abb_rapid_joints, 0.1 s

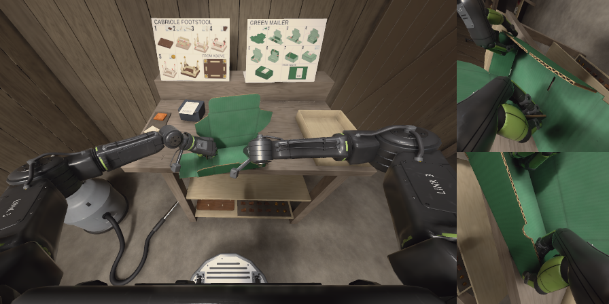R joints 84 32 -104 111 39 -80 52, 487 -125 901, 11 -47 -88, 88 45 -13, 15, tips 15 32 124, 23 62 125, 6 62 124, -10 41 60, -21 40 54. L joints 68 40 -84 91 84 -39 -55, 541 84 879, 44 -1 -90, 3 100 0, 0, tips 13 -33 124, 22 -43 123, 5 -46 122, -10 -44 55, -22 -42 51. Torso joints 443. Base. Head 0 49. Camera 99 0 1409, 66 0 -75, 0 -100 0
T_ROB_R: MoveAbsJ [83.7,31.5,-103.6,111.0,39.1,-80.2,51.8], vmax, fine, tool0;
T_ROB_R: g_MoveTo 14.9;
T_ROB_R: Set_thumb [15.4,31.8,124.2];
T_ROB_R: Set_index [23.2,61.8,124.6];
T_ROB_R: Set_middle [6.2,61.7,124.3];
T_ROB_R: Set_ring [-10.1,41.2,59.9];
T_ROB_R: Set_little [-21.3,40.4,54.0];
T_ROB_L: MoveAbsJ [68.1,39.7,-84.3,91.1,84.1,-38.9,-54.9], vmax, fine, tool0;
T_ROB_L: g_MoveTo 0.0;
T_ROB_L: Set_thumb [13.4,-33.2,123.6];
T_ROB_L: Set_index [21.8,-43.4,123.0];
T_ROB_L: Set_middle [5.5,-46.3,121.9];
T_ROB_L: Set_ring [-9.9,-44.1,55.4];
T_ROB_L: Set_little [-21.9,-42.1,50.9];
Set_torso [442.6];
Set_base [0.0,0.0,0.0];
Set_head [-0.1,48.7];

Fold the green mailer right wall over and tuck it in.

T_ROB_R: MoveAbsJ [84.6,31.9,-104.9,110.7,39.5,-79.4,52.7], vmax, fine, tool0;
T_ROB_R: g_MoveTo 16.0;
T_ROB_R: Set_thumb [15.4,31.1,124.2];
T_ROB_R: Set_index [23.2,63.2,125.1];
T_ROB_R: Set_middle [6.2,63.6,125.0];
T_ROB_R: Set_ring [-10.1,40.7,62.8];
T_ROB_R: Set_little [-21.3,39.7,56.0];
T_ROB_L: MoveAbsJ [67.2,39.4,-84.5,89.9,85.5,-39.0,-56.6], vmax, fine, tool0;
T_ROB_L: Set_thumb [20.7,-73.7,101.8];
T_ROB_L: Set_index [17.0,-28.4,114.2];
T_ROB_L: Set_middle [4.6,-33.8,113.5];
T_ROB_L: Set_ring [-10.1,-43.6,56.5];
T_ROB_L: Set_little [-21.2,-41.4,50.9];
Set_torso [441.2];
Set_head [0.0,48.6];
